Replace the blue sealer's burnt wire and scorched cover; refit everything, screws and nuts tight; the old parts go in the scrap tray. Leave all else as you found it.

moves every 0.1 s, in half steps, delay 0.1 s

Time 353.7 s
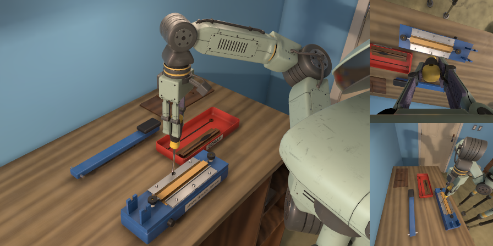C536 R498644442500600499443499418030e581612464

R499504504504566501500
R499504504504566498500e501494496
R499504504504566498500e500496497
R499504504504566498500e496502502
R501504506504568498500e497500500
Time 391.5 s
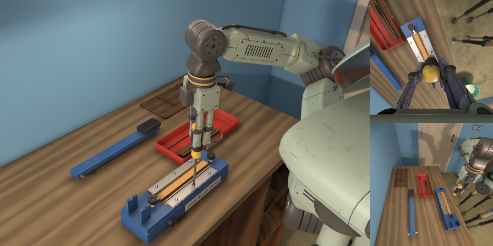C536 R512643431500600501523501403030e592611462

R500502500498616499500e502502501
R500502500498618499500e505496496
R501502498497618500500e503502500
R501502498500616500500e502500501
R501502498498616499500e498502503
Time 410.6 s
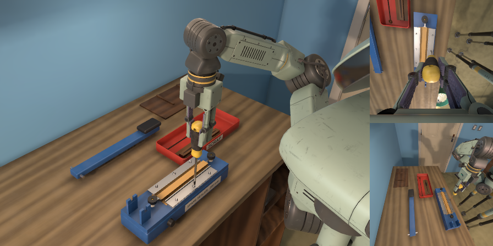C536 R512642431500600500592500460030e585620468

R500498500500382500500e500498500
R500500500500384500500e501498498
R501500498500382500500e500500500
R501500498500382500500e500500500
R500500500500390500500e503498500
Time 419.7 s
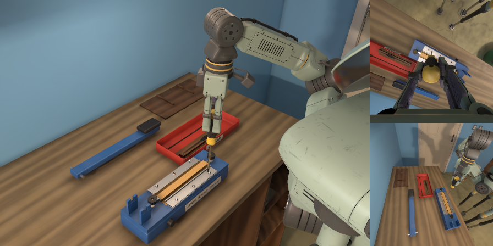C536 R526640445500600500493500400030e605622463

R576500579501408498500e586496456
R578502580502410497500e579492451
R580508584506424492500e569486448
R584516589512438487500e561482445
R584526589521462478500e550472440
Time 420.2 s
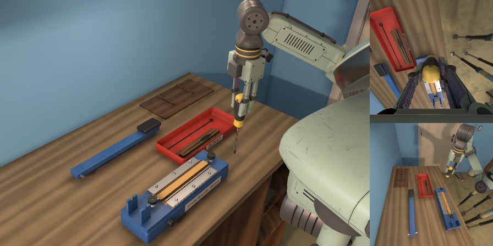C536 R547641467503600502565500424030e626620450

R585534591527482473500e542482451
R585538591531494471500e533498467
R582540591533500472500e531510478
R575550584531500473500e528516481
R568558573527500475500e527520483
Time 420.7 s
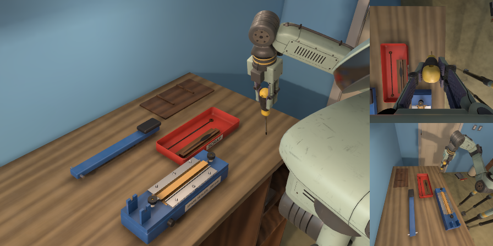C536 R569651491526593528574499433030e635620442

R540560544518500486500e520524492
R513556517508500496506e513522499
R499540502
R497522498
R491516491
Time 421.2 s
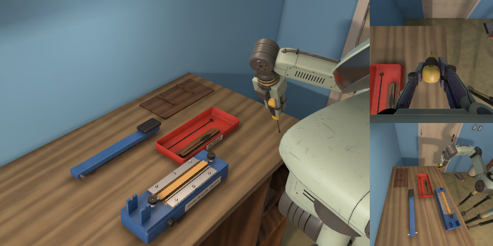C536 R577665499534587537574500433031e638625441

R484518484
R477522476499500502500
R474530471495500504500e494502508
R471540469e492484501
R471548469495500504500e489482502
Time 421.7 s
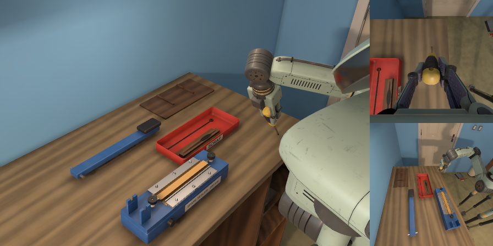C536 R571671494533587536574500433031e636624443

R472554470e496502509
R475558473495500504500e498518516
R479560478494500505500e498524516
R486558482
R489554487498500503500
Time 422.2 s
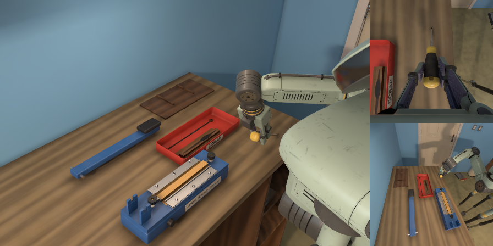C536 R565686486530589533574499433031e634628446

R491546491498500503500
R495536494
R498528496498500503500
R498516499
hold
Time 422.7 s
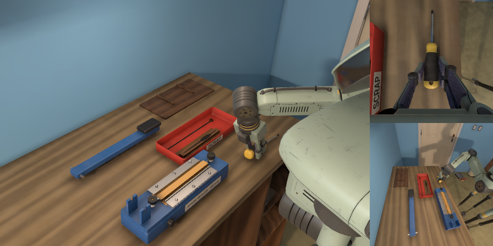C536 R563697484528590532574500433031e634633449

R500500500
hold
R500500500500500500519
hold
hold
hold
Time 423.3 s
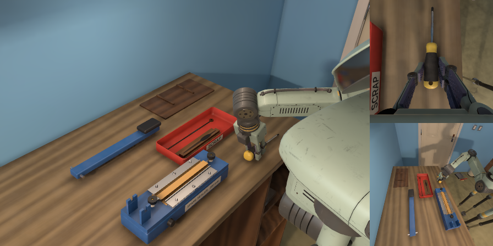C536 R563697484529590532574500433038e634633449

hold
hold
R500494500
R500468500
R500438500e499468487
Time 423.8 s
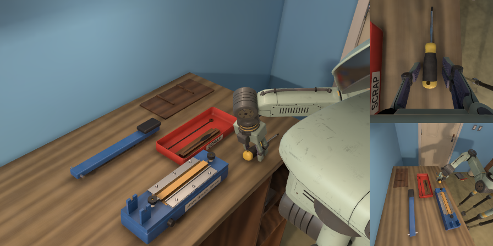C536 R563696484528591532574500433050e634631448

R500420500e497460483
R493418500499500502509e491462489
R463428500496500502500
R430446499494500505500
R401474498491500506500
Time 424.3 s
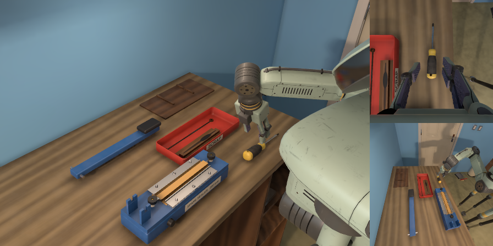C536 R558676484527591530574500433057e628622449

R381492498490500507500e404486562
R374502498490498510500e400492557
R374502498490498510500e400500551
R372500497489500512500e396504546
R375502496489500512500e399508538
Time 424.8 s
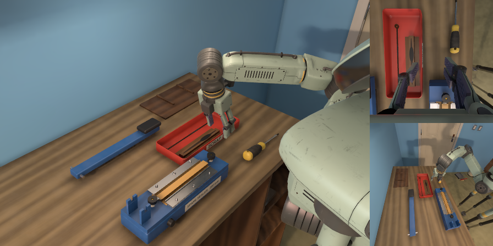C536 R526673484520596521575499433059e601621464

R372502497489500512500e395512533
R374502498490498510500e394514525
R372502497490498510500e394516518
R374502498492500511500e396520512
R374502498491500513500e396520504
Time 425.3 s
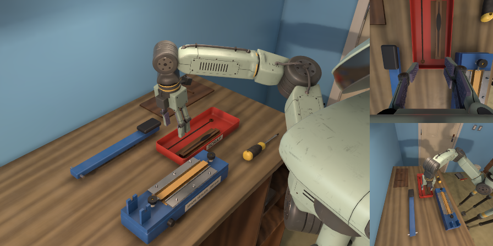C536 R492673483511599511575499434059e571624470

R374502498491500513500e395520496
R375502499492498511500e393520488
R380504500490498510500e395522482
R410514499494500508500
R444522502498500506500
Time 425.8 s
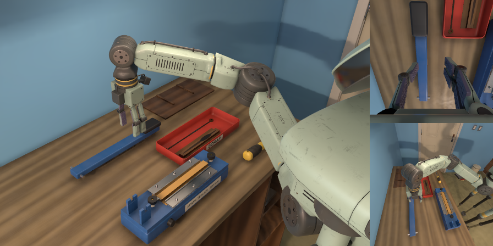C536 R459674482502600501575499434059e543630467

R478518504499500504500
hold
hold
R500500500
R499504502500500500492
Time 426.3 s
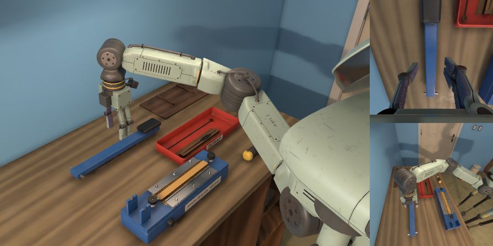C536 R454677482500600500575500434059e542631467

R502526504
R506550509
R506558509502500501500e513524512
R504554505e513520509
R503544502e507518507
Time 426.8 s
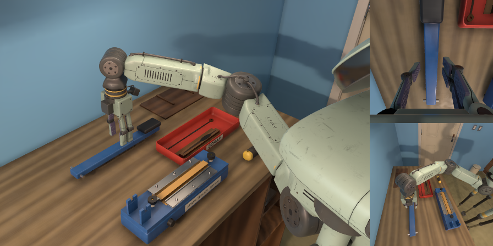C536 R455687483500600500575500434051e544637469

R502538504e505520506
R500534500e504518505
R498532499e500512503
R500520500e499506502
hold
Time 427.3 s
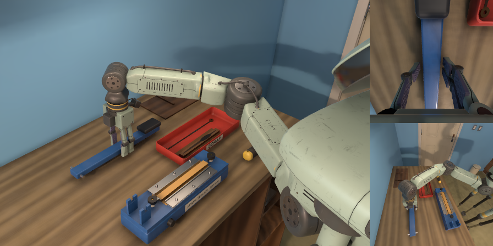C536 R455696484500600501575500434051e544641470

hold
R500500500500500500469
R500500500
hold
hold
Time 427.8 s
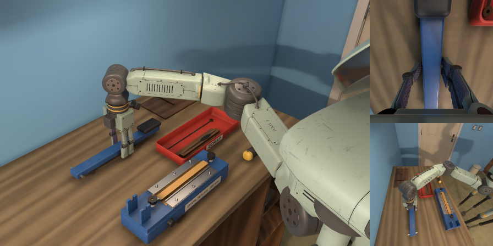C536 R455697484500600500575500434040e544641470

hold
hold
hold
hold
hold
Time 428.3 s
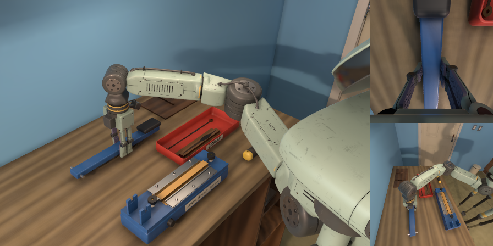C536 R455697484500600500575500434035e544641470

hold
R500468500
R500436500
R501416498
R500412497e489454485
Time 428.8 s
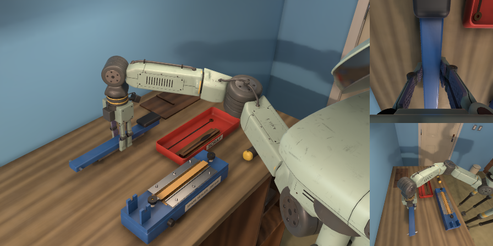C536 R455686484500600500575500434034e544636469

R502412497
R511418488
R537440465
R562462441e566470511
R578484425e584476513
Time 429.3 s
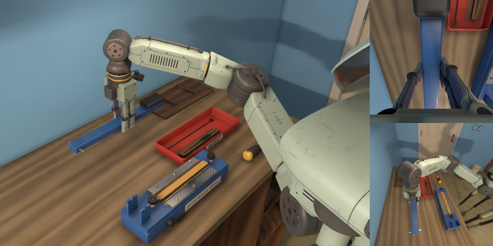C536 R462668476499600501575501434034e551626468

R584494417e585482512
R586500414e580486508
R586500414500500497500e576488503
R588500415e570488498
R588500415e570490496
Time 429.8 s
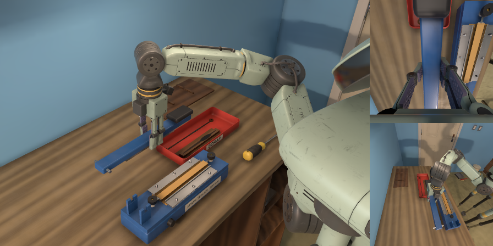C536 R485667454500600502575502434034e573622469

R585500416e563490494
R580502419498500496500e555490492
R561508438502500494500e535490493
R538514464503500492500e513492495
R517510483
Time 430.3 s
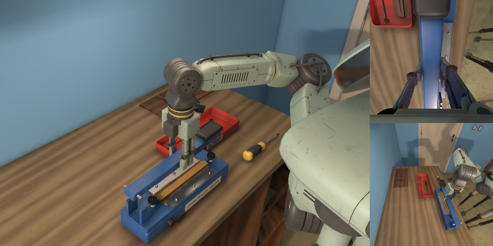C536 R503669436503600504575501434034e585619467

R506504495
R501500498500500500500
hold
hold
R500506500
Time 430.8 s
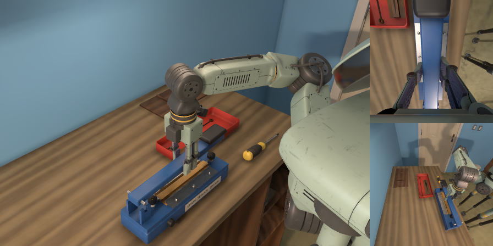C536 R504669436503600504575500434034e585619467

R500514500
R500518500
R500516500
R500514500
R498512499
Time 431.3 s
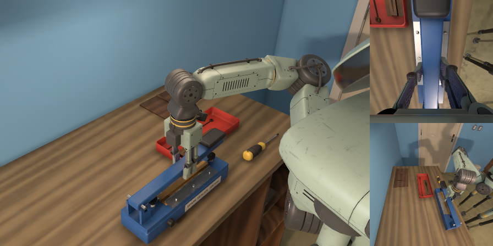C536 R504674436503600504575500434034e585621468

R498508499
R498506499
R498506499
R498506496504500498500
R498506496
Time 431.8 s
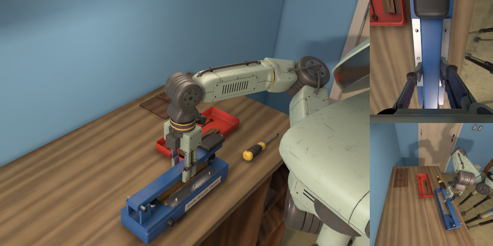C536 R504676435503600504575500434034e584622469

R498506499
R500508500
R502510501e501496498
R503512502e501496498
R503510502e500498500
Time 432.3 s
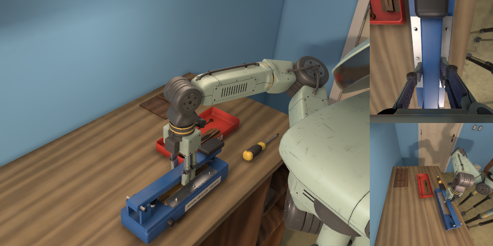C536 R503678435503600504575500434034e584622469

R502510501
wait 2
R502506501
R502504501
hold
R500504500
R498504499
hold
R498506499
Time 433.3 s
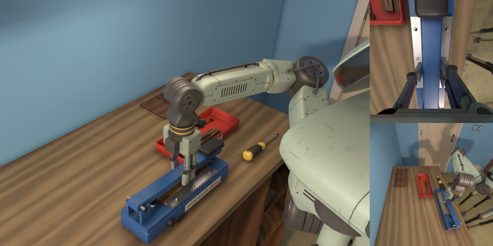C536 R503678435503600504575500434034e584622469

hold
R498508499
R498510499
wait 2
R498506499
R498504499
R500504500
hold
R502504501
hold
R503506502
hold
R502508501
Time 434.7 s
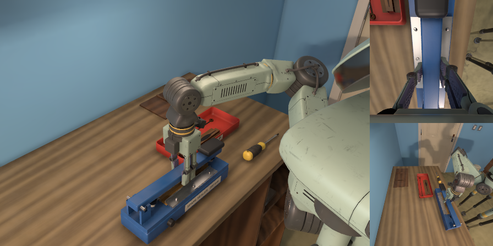C536 R504678435503600504575500434034e584623469

R500510500
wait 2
R500504500
R500498500
R502496504
R505496506
R507498507501500498500
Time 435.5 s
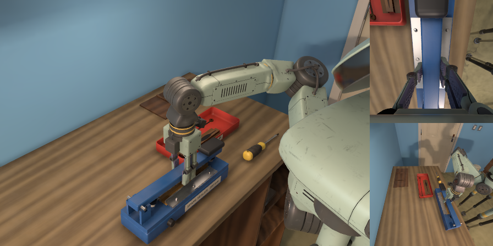C536 R504678436503600505575500434034e585623469

R507500507e511496498
R504500505e510498500
R502502501e506502502
Re502500501
R498504499500500500500
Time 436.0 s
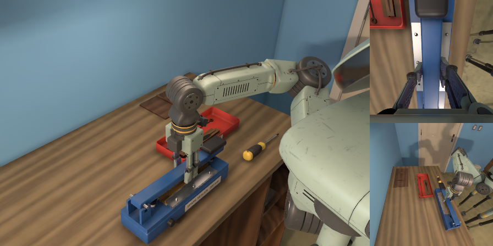C536 R505678437504600505575500434034e586623469

R498506499
R498508499
hold
hold
R500506500
R500502500
R502502501
hold
R500504503
R500506503
hold
R502508501
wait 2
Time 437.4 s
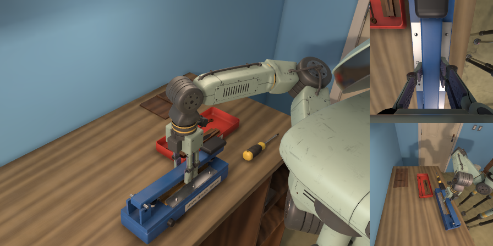C536 R505678437504600505575500434034e586623469

R500504500
R500502500
R498502499
hold
R497502498
hold
R497502498
hold
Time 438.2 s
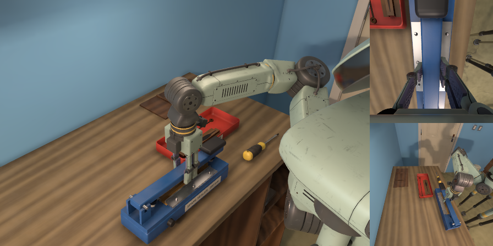C536 R505678436505600506575500434034e585622469

R498502499
R500504500
hold
R500506500
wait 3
R500502500500500500500
R500502500501500498500
